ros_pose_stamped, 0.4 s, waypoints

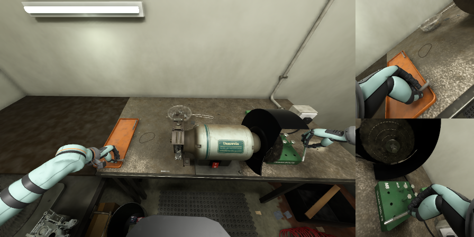R 406 -536 127, 3 0 -100, 86 52 2, 0, tips 12 35 103, 17 41 104, 3 50 107. L 372 303 27, -3 -19 -98, -100 1 3, 3, tips 13 -30 104, 18 -45 105, 3 -46 105. Base. Head 2 40. Camera 102 3 551, 73 2 -68, 3 -100 0
right_pose: {position: {x: 0.4063, y: -0.5360, z: 0.1272}, orientation: {x: 0.492, y: 0.870, z: 0.006, w: 0.015}}
right_gripper: {position: 0.0000}
right_thumb: {thumb_x: 0.0118, thumb_y: 0.0349, thumb_z: 0.1031}
right_index: {index_x: 0.0172, index_y: 0.0411, index_z: 0.1042}
right_middle: {middle_x: 0.0034, middle_y: 0.0501, middle_z: 0.1065}
left_pose: {position: {x: 0.3722, y: 0.3030, z: 0.0267}, orientation: {x: 0.702, y: -0.705, z: 0.057, w: 0.077}}
left_gripper: {position: 0.0032}
left_thumb: {thumb_x: 0.0126, thumb_y: -0.0299, thumb_z: 0.1042}
left_index: {index_x: 0.0181, index_y: -0.0452, index_z: 0.1052}
left_middle: {middle_x: 0.0031, middle_y: -0.0462, middle_z: 0.1048}
base: {forward: 0.0000, left: 0.0000, turn_left: 0.000}
head: {pan: 0.031, tilt: 0.699}

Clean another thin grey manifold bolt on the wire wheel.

right_pose: {position: {x: 0.4064, y: -0.5358, z: 0.1273}, orientation: {x: 0.492, y: 0.870, z: 0.005, w: 0.015}}
right_thumb: {thumb_x: 0.0139, thumb_y: 0.0444, thumb_z: 0.0993}
right_index: {index_x: 0.0168, index_y: 0.0362, index_z: 0.1021}
right_middle: {middle_x: 0.0040, middle_y: 0.0433, middle_z: 0.1036}
left_pose: {position: {x: 0.3714, y: 0.3032, z: 0.0233}, orientation: {x: 0.702, y: -0.705, z: 0.058, w: 0.077}}
left_gripper: {position: 0.0004}
left_thumb: {thumb_x: 0.0139, thumb_y: -0.0371, thumb_z: 0.1016}
left_index: {index_x: 0.0173, index_y: -0.0405, index_z: 0.1032}
left_middle: {middle_x: 0.0033, middle_y: -0.0442, middle_z: 0.1040}
base: {forward: 0.0000, left: 0.0002, turn_left: 0.000}
